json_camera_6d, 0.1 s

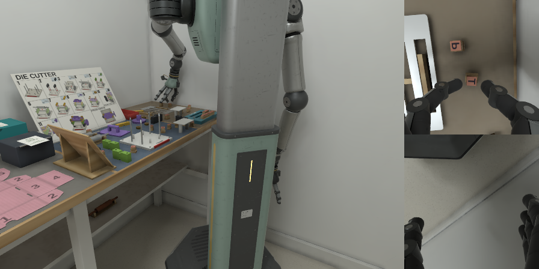R 375 329 1395, 3 93 36, -42 -32 85, 126, tips 0 -75 145, 23 74 147, 0 74 147, -23 74 147. L -205 -224 1605, -21 86 46, 62 -24 75, 24, tips 0 22 145, 23 -102 129, 0 -20 147, -23 -101 131. Base. Camera 1207, 2 -94 -34
{"right": {"position": [0.375, 0.329, 1.395], "rotation": [-0.909, 0.173, -0.381, -0.417, -0.316, 0.852], "gripper": 0.126, "thumb": [0.000, -0.075, 0.145], "index": [0.023, 0.074, 0.147], "middle": [0.000, 0.074, 0.147], "ring": [-0.023, 0.074, 0.147]}, "left": {"position": [-0.205, -0.224, 1.605], "rotation": [-0.756, -0.441, 0.484, 0.620, -0.245, 0.745], "gripper": 0.024, "thumb": [0.000, 0.022, 0.145], "index": [0.023, -0.102, 0.129], "middle": [0.000, -0.020, 0.147], "ring": [-0.023, -0.101, 0.131]}, "base": [0.000, 0.000, 0.000]}

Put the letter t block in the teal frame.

{"right": {"position": [0.375, 0.329, 1.395], "rotation": [-0.908, 0.173, -0.380, -0.417, -0.315, 0.853], "gripper": 0.126, "thumb": [0.000, -0.075, 0.145], "index": [0.023, 0.074, 0.147], "middle": [0.000, 0.074, 0.147], "ring": [-0.023, 0.074, 0.147]}, "left": {"position": [-0.206, -0.221, 1.605], "rotation": [-0.756, -0.441, 0.484, 0.620, -0.245, 0.745], "gripper": 0.025, "thumb": [0.000, 0.022, 0.145], "index": [0.023, -0.102, 0.129], "middle": [0.000, -0.020, 0.147], "ring": [-0.023, -0.103, 0.128]}, "base": [0.000, 0.000, 0.000]}
